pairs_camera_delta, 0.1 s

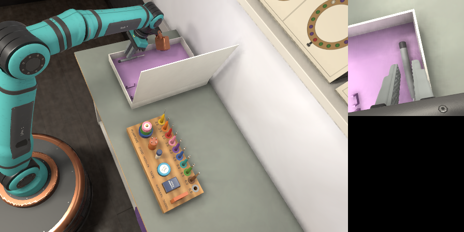R -218 -296 1160, -55 55 63, -44 -83 34, 19. Camera 1743, 18 -46 -87

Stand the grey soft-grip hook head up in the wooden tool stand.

position x=-1 y=+6 z=+9
